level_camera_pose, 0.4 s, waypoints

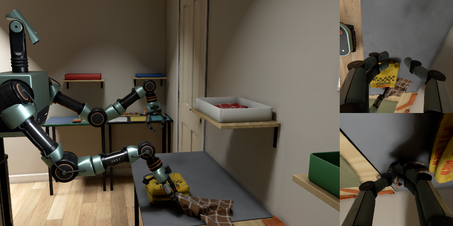R 22 571 1176, 50 87 0, -1 0 100, 0, tips 0 -6 146, 12 4 147, -12 5 147. L -66 376 1616, 19 98 3, 93 -19 32, 31, tips 0 24 145, 12 -23 147, -12 -23 146. Base. Camera 1413, 0 18 98, 100 -1 0
R506643544550587500499500600000t500500500i500500500m500500500 L483594654519598503593481532031t500500500i500500500m500500500 B500500500

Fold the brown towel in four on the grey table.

R506643544549587500499500600000t500526484i500480490m500478489 L484595654519598503593481532031m500499501 B502500500
